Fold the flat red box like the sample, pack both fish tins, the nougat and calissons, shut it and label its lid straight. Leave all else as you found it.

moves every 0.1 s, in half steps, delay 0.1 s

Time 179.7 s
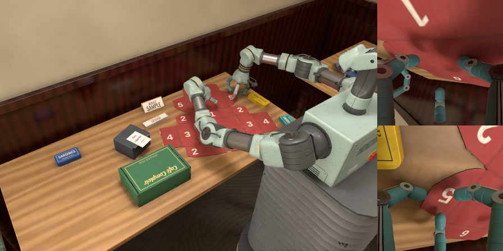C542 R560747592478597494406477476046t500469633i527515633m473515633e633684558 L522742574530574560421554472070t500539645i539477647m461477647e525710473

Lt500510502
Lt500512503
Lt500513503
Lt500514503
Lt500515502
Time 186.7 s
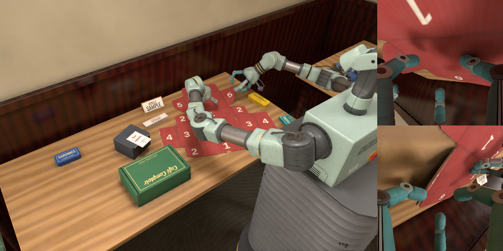C542 R558736592427568495434428481046t500469632i527515633m473515633e663702561 L522742574529575560420553471072t500543646i539477647m461477647e514694470

Le501478508
L508522496
Lt500513502
hold
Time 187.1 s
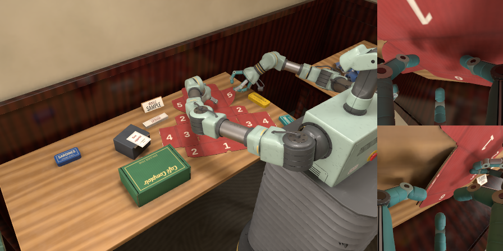C542 R558736592427568495434428481046t500469632i527515633m473515633e663702561 L522742575529575560421553471073t500543646i539477647m461477647e513687470

hold
R503504500505504504500t500497502i504502504m496502504 L511496491501502496500
R504508498508508509500t500493509i508505512m492505512 L514474480501504496500
R507510498511512512500t500487514i511507513m489507513 L521466447504508498500
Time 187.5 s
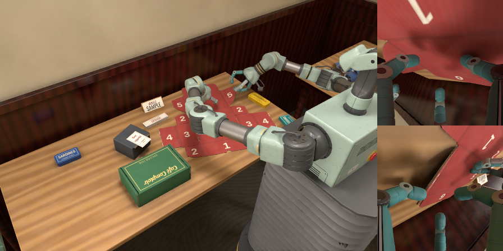C542 R559737592426568496434427481050t500468634i529517635m471517635e663702561 L522741574529575560420554472074t500546647i539477647m461477647e512687470

R508506494513514513500t500490510 L525466408507512501500
R502502491512512510500i504502503m496502503 L532476378512516505500t500497500
R496500489512510507500t500497502 L535490365512518505500t500491499
R489500491509506505500t500499500 L538500362512520505500t500491499
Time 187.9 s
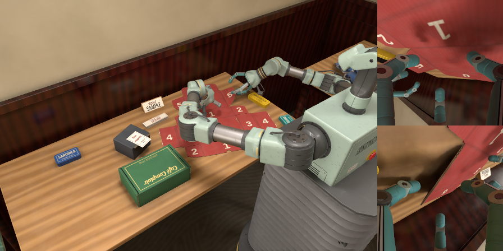C542 R559738592422563506438424480073t500456647i539523646m461523646e669707560 L527737560532573561418553479079t500553648i539477647m461477647e503684457

R487502494506506502500t500499500 L536506363510520506500t500494499
R487502494504504501500 L536506363510520506500
R485502493504504501500 L538504365512520507500
R486500491507504501500 L538504365510520506500e480500390
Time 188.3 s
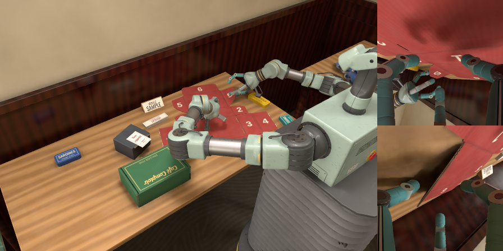C542 R557739591422561511438424480074t500455647i539523646m461523646e669709559 L533738538536570562414551492074t500545646i539477647m461477647e495685436

R486500491507506501500 L538502370510518506500e486498392
R488500493 L534504382510516506500e491494401
R487500494504506501500 L529504397509514505500
R487500494504504501500 L523508423507512504500
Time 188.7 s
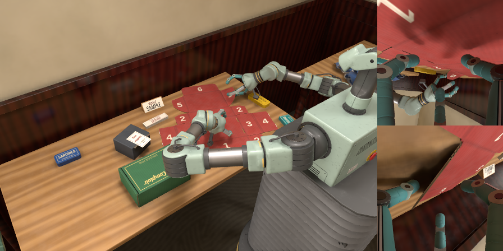C542 R554739590422560515438425479074t500455647i539523646m461523646e667710558 L538739517539568563412547504074t500545646i539477647m461477647e492685417

R487500494504504501500 L517512446
R487500494506504500500 L510518472
R487500494506506500500 L506522487
R487500494506506502500 L504526495500502500500
